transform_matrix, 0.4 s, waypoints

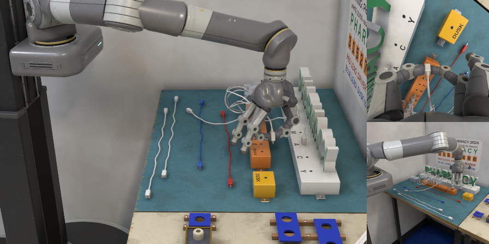R 717 -131 898, -1 -8 -100, -86 -51 5, 6, tips 0 -17 157, 30 98 175, 0 12 160, -30 98 175. Base. Camera 768 -1593 1660, -18 88 -44, 98 18 -3
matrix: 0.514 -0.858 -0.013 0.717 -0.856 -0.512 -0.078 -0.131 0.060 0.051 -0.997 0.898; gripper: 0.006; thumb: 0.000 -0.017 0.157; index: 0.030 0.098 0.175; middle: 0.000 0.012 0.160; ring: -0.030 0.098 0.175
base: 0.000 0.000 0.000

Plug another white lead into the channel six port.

matrix: 0.560 -0.821 -0.109 0.680 -0.822 -0.567 0.054 -0.071 -0.106 0.060 -0.993 0.951; gripper: 0.000; thumb: 0.000 -0.001 0.147; index: 0.030 0.096 0.176; middle: 0.000 -0.013 0.143; ring: -0.030 0.095 0.176
base: 0.000 0.000 -0.001
